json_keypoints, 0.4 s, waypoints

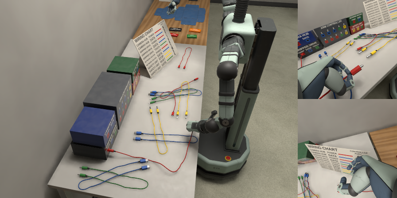R 480 -308 1158, -11 84 -53, 65 -35 -68, 14, tips 14 20 90, 14 58 91, 5 37 62, -8 34 56. L 227 496 850, -7 -50 -86, -99 10 2, 0, tips 14 -30 91, 16 -43 92, 6 -38 53, -8 -35 47. Base. Camera 254 1475 1867, 17 -74 -65, -98 -21 -1
{"right": {"points": [492.4, -408.9, 1222.5, 468.4, -302.3, 1170.0, 490.6, -314.3, 1146.7], "thumb": [13.7, 20.4, 90.3], "index": [14.2, 58.2, 91.5], "middle": [5.3, 36.6, 62.0], "ring": [-8.3, 33.7, 55.9]}, "left": {"points": [234.9, 556.2, 953.6, 217.2, 497.5, 850.0, 237.1, 495.4, 849.7], "thumb": [14.2, -30.2, 90.9], "index": [15.9, -43.0, 91.8], "middle": [5.6, -37.7, 52.8], "ring": [-8.4, -35.1, 47.2]}, "base": [0.0, 0.0, 0.000]}

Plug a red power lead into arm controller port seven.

{"right": {"points": [492.5, -409.5, 1222.2, 468.1, -302.7, 1170.0, 490.9, -315.0, 1146.2], "thumb": [13.7, 20.3, 90.3], "index": [14.0, 57.6, 91.7], "middle": [5.6, 36.3, 62.6], "ring": [-8.3, 33.7, 56.0]}, "left": {"points": [271.9, 549.8, 1085.3, 280.2, 486.5, 983.2, 299.3, 492.4, 983.1], "thumb": [15.4, -40.8, 85.6], "index": [18.0, -34.0, 85.9], "middle": [5.6, -37.7, 52.7], "ring": [-8.4, -34.6, 47.9]}}
